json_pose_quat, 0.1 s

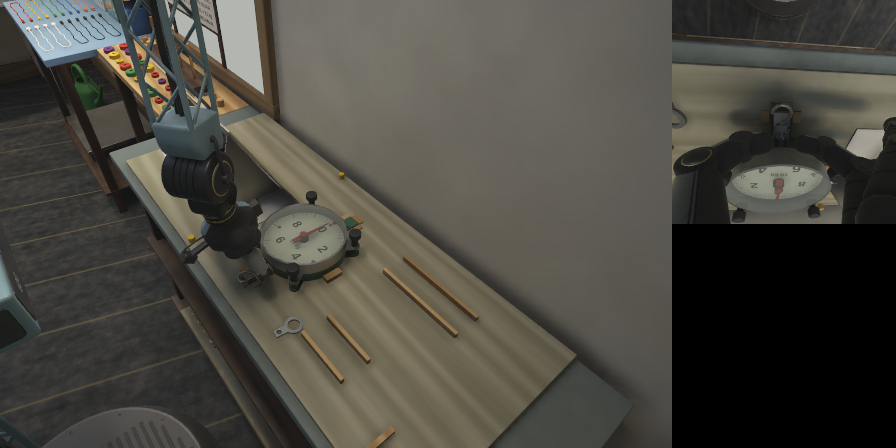R 510 -13 50, 24 7 -97, 0 100 7, 24, tips 0 -25 158, 30 125 157, 0 22 160, -30 123 158. Camera 268 -573 722, 46 56 -69, 78 -63 1
{"arm": {"position": [0.510, -0.013, 0.050], "rotation": [0.123, 0.005, 0.992, 0.036], "gripper": 0.024, "thumb": [0.000, -0.025, 0.158], "index": [0.030, 0.125, 0.157], "middle": [0.000, 0.022, 0.160], "ring": [-0.030, 0.123, 0.158]}}

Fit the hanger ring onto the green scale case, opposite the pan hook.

{"arm": {"position": [0.511, -0.014, 0.055], "rotation": [0.112, 0.013, 0.993, 0.029], "gripper": 0.026, "thumb": [0.000, -0.027, 0.158], "index": [0.030, 0.125, 0.156], "middle": [0.000, 0.024, 0.160], "ring": [-0.030, 0.125, 0.157]}}
